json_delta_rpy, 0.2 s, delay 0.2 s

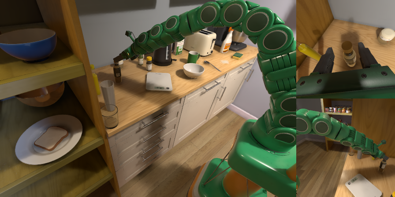R 912 171 182, 80 25 -55, 30 -95 1, 60. Camera 262 731 564, 46 -62 -64, -78 -62 3

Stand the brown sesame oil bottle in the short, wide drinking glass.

{"arm": {"position": {"x": 9.5, "y": 3.0, "z": -6.9}}}
